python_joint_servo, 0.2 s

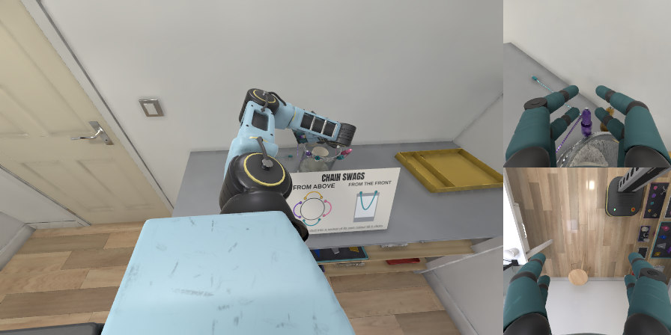R joints 18 134 -7 89 133 -103 -96, 329 -486 513, 0 0 -100, 0 100 0, 112, tips 19 -66 131, 19 66 131, -19 66 131, -19 -66 131. L joints 72 88 -92 91 -146 101 49, 319 705 239, -34 82 -46, 82 50 29, 23, tips 19 19 131, 19 -20 131, -19 -19 131, -19 20 131. Torso joints 830. Base. Head 86 46. Camera 58 81 671, 5 69 -72, 100 -7 0
right.servo_j([0.307, 2.346, -0.130, 1.548, 2.319, -1.800, -1.681])
right.gripper.move(0.112)
right.move_thumb(0.019, -0.066, 0.131)
right.move_index(0.019, 0.066, 0.131)
right.move_middle(-0.019, 0.066, 0.131)
right.move_ring(-0.019, -0.066, 0.131)
left.servo_j([1.264, 1.540, -1.614, 1.585, -2.546, 1.765, 0.853])
left.gripper.move(0.023)
left.move_thumb(0.019, 0.019, 0.131)
left.move_index(0.019, -0.020, 0.131)
left.move_middle(-0.019, -0.019, 0.131)
left.move_ring(-0.019, 0.020, 0.131)
torso.move(0.830)
base.move(0.000, 0.000, 0.000)
head.move(1.500, 0.806)

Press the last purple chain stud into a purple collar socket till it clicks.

right.servo_j([0.306, 2.346, -0.130, 1.548, 2.320, -1.800, -1.681])
left.servo_j([1.270, 1.569, -1.604, 1.602, -2.551, 1.763, 0.832])
left.move_index(0.019, -0.019, 0.131)
head.move(1.497, 0.806)
